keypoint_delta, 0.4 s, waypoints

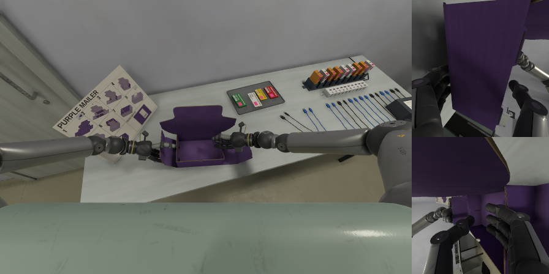R 53 696 382, -89 41 22, 43 90 7, 20, tips 0 -20 145, 23 18 147, 0 18 146, -23 18 147. L -174 701 321, 90 44 7, 44 -90 4, 109, tips 0 64 145, 23 -62 146, 0 -63 146, -23 -63 146. Base. Head 0 60. Camera 801, 0 87 50, 100 0 0

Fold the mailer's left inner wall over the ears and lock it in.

R502512498499495500503504498t500499500i500527502m500500501r500502500 L512506501491452500541460504t500500500i500501501m500501500r500502500 B500501500 E501499
